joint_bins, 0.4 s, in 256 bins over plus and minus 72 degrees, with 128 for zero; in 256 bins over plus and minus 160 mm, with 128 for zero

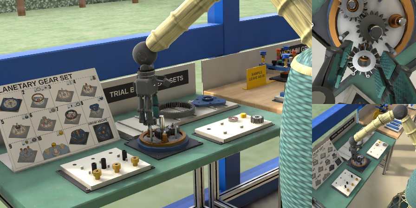R joints 140 11 19 97 -27 -50 12, 779 -150 107, 0 0 -100, -26 97 0, 48. Torso joints 559. Camera -224 1076 615, 59 -75 -28, -79 -61 -6

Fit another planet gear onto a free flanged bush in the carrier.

128 128 128 128 128 129 129 86 128
